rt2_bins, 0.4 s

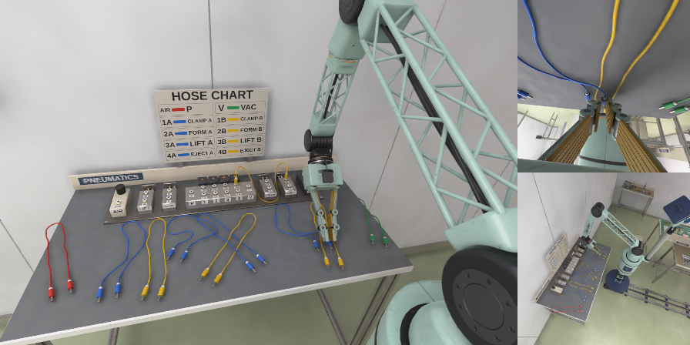R 8 -461 37, 9 74 -67, -99 12 0, 12. Base. Camera 434 107 721, -23 -80 -56, -97 25 5

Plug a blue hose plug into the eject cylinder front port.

0 129 121 165 77 135 128 253 128 128 128
